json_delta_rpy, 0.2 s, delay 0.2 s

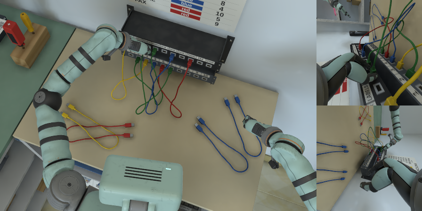R 521 -255 232, 67 -10 -73, 14 99 -1, 14, tips 13 21 105, 13 58 106, 5 37 62. L 691 204 205, 66 -4 -75, 5 100 -1, 4, tips 17 -28 104, 14 -53 105, 5 -38 53. Base. Camera 20 -52 1219, 41 11 -91, 33 -94 3

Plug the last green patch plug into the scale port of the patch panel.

{"right": {"position": {"x": 3.9, "y": 31.4, "z": -26.0}, "rotation": {"roll": 0.3, "pitch": -0.8, "yaw": 13.1}}, "left": {"position": {"x": -11.2, "y": 0.1, "z": 9.4}, "grip": 0.13, "thumb": {"thumb_x": -0.2, "thumb_y": 2.9, "thumb_z": -0.9}, "index": {"index_x": 0.0, "index_y": -1.5, "index_z": -0.1}}}
